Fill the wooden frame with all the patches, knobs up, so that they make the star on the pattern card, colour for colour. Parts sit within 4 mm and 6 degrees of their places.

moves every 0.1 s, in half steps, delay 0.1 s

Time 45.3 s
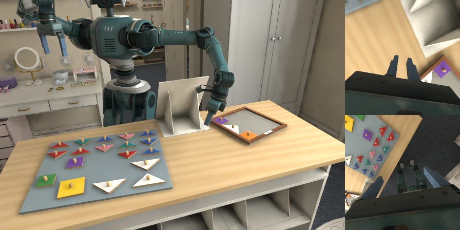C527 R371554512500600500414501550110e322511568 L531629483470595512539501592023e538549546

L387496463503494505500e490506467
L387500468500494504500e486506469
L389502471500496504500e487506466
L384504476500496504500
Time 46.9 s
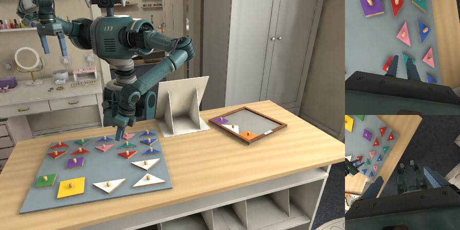C527 R371554512500600500414501550110e322511568 L436635467466594508522499598023e511552505

L387512495499490498500
L385512494499492498500
L385512494498492496500
L389512494498492496500e398506467
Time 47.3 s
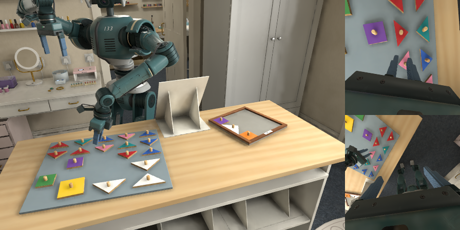C527 R371554512500600500414501550110e322511568 L412638465468594506515499599023e493555494

L409510497499492498500
L434506498
L468504498
hold
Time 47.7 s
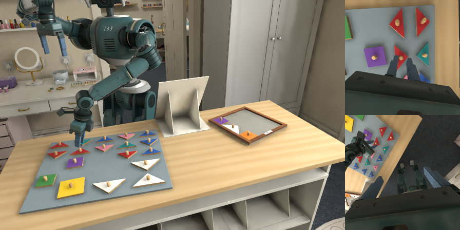C527 R371554512501600500414501550110e322511568 L395640465469595504511499599023e476556489

L500500500
hold
L500502500
L499514498499498498500
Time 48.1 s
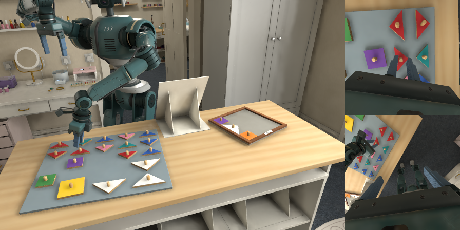C527 R371554512501600500414501550110e322511568 L395640465469595504511499599023e474556489

L499526498
L500528500500500500500
L502522499500500500477
L500510500
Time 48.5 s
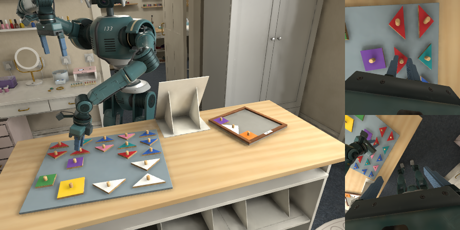C527 R371554512501600500414501550110e322511568 L395644464470595504510499599023e473559489

hold
hold
L500494500
L500470500
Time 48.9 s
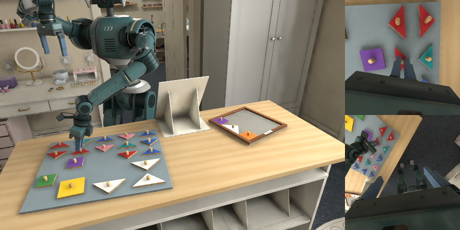C527 R371554512501600500414501550110e322511568 L395645464470595504510499599010e473559489

L500450500
L499460498
L500484500
hold
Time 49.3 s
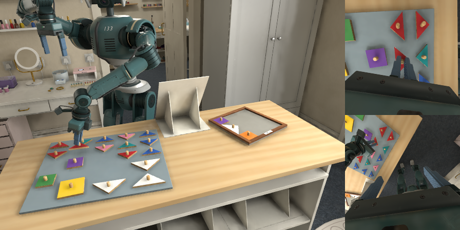C527 R371554512501600500414501550110e322511568 L395638464470595504510500599010e475556489

hold
L530498501500504500500
L563496499500508500500
L592492500500512500500
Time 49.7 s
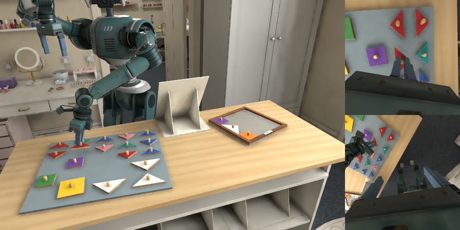C527 R371554512501600500414501550110e322511568 L396637464470595504511500599010e476555489

L605492503500512500500
L612492504500512500500e588486531
L615494504500512500500
L615492504500512500500
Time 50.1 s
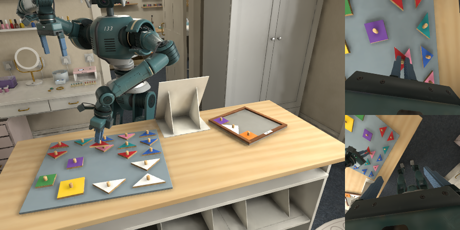C527 R371554512501600500414501550110e322511568 L420636465470595506520500598010e494553494

L615494504502512499500
L615494504502512499500
L615494506500512500500
L614494507500510500500
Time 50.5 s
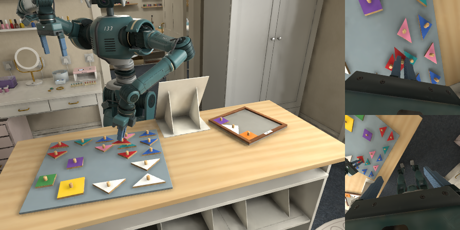C527 R371554512501600500414501550110e322511568 L444634466470595509529500596010e511552504

L615494509500510500500
L613494510501510497500
L615494509501510497500
L613494510500508500500
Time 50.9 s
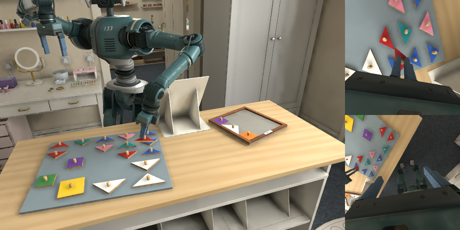C527 R371554512501600500414501550110e322511568 L468633468471595511536500593010e523551516

L614494512500508500500
L613494514500508500500
L614494516502508499500
Re502500499 L612494517502506499500e523502545
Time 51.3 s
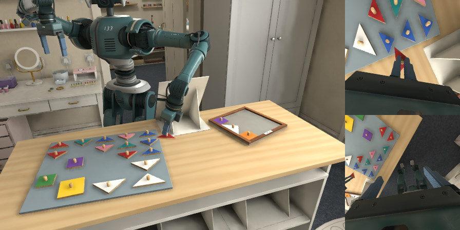C527 R371554512501600500414501550110e322511568 L491632470471595512541501591010e530550527

L613494519499506498500
L611496524499506498500
L613496528502506499500
L608496530500504500500
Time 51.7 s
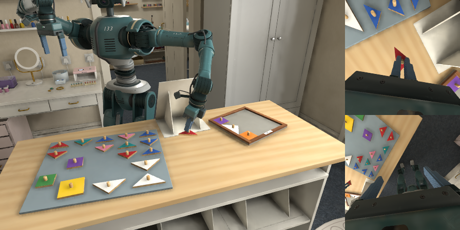C527 R371554512501600500414501550110e322511568 L512631474472595513545501589010e535550536

L607496538500504500500
L606498545e508502534
L601500552502502499500e509504536
L594506562
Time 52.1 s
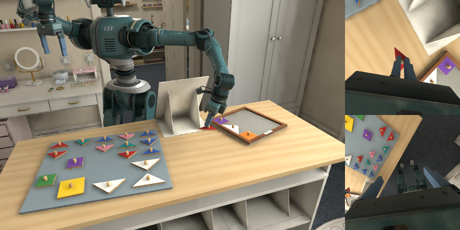C527 R371554512501600500414501550110e322511568 L537630483471595514547501588010e537549542

L590510571
L580512578500502500500
L572516584e508506547
L566520590
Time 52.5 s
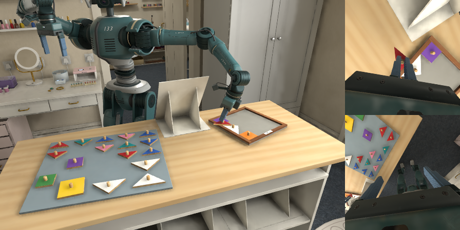C527 R371554512501600500414501550110e322511568 L554632498471595514548501588010e539549550

L560524591
L546522577
L531516556
L517508529
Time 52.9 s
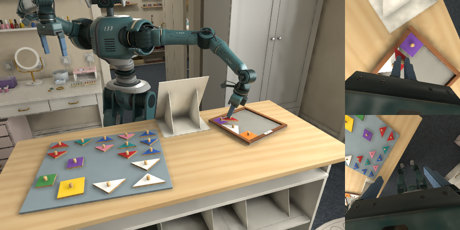C527 R371554512501600500414501550110e322511568 L565637515471595514548502588010e540551560

hold
hold
hold
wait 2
L500520500
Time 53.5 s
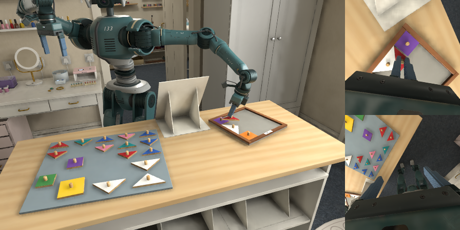C527 R371554512501600500414501550110e322511568 L567638517471595514548501588010e540551561

L500536500499502498500
L502538499
L501528497
L495518498
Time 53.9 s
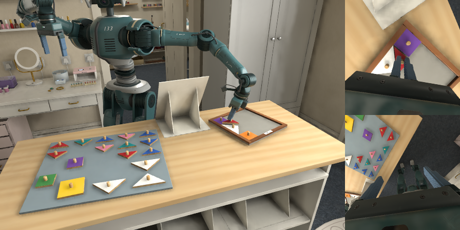C527 R371554512501600500414501550110e322511568 L567643517472595514549501587010e540554559

L489510501
L491504500
L496502502500500500513
hold
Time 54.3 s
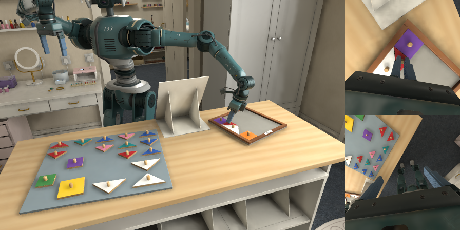C527 R371554512501600500414501550110e322511568 L565646517472595514549501587010e540554559

L500504500
hold
hold
hold
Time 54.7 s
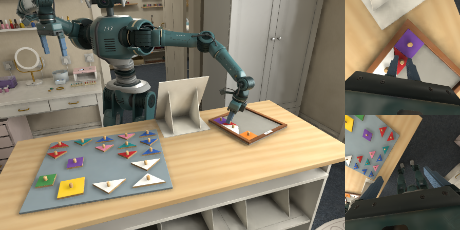C527 R371554512501600500414501550110e322511568 L565646517472595514549501587023e540555559

L500478500
L497458495e503480514
L485458476501496502500e500484504
L468468451502490504500
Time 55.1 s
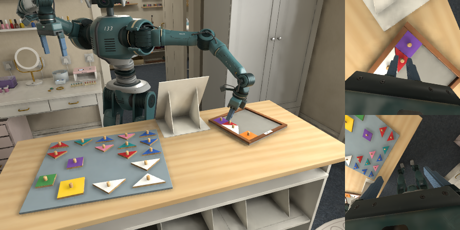C527 R371554512501600500414501550110e322511568 L565642517472595514549501587023e540552561

L451472426503484505500
L438470415504482507500
L430470415504480507500
L422470414503478505500e493498465
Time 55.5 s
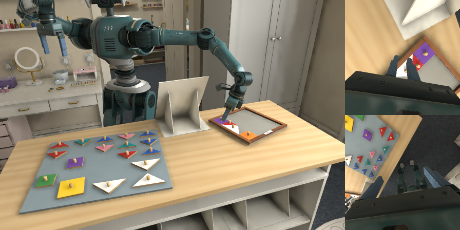C527 R371554512500600500414501550110e322511568 L554634501467593513539501592023e540551555

L419474420500478504500e496502471
L413478423500478504500e494500471
L408482430501476506500e494500474
L406484434500474504500
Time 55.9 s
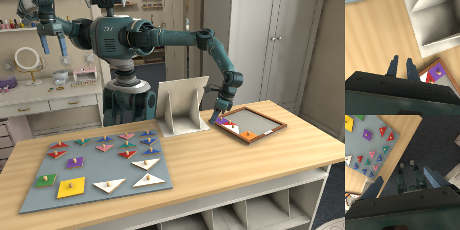C527 R371554512501600500414501550110e322511568 L537629485462592509524500597023e539550548

L400486436500474504500
L398490440498474505500
L398494446498472505500
L396496450500472504500
